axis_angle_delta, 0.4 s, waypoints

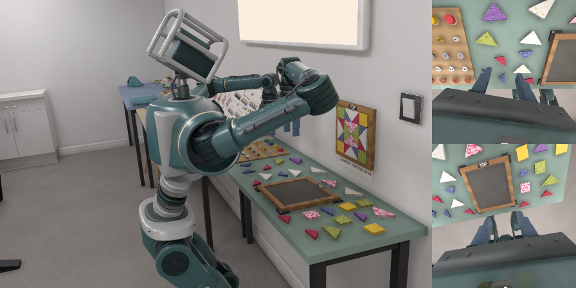R 363 -81 268, 0 0 -100, 1 -100 0, 54. L 440 264 175, 0 0 -100, -24 -97 0, 52. Base. Camera -208 -1240 628, 25 92 -29, 96 -28 -8

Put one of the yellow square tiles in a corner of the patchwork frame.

right position: 5.1 -3.9 -7.8; rotation: 0.00 0.07 1.00 2.1
left position: -3.3 -4.4 -6.8; rotation: 0.00 0.00 -1.00 40.5
base: 0.0 0.0 0.0
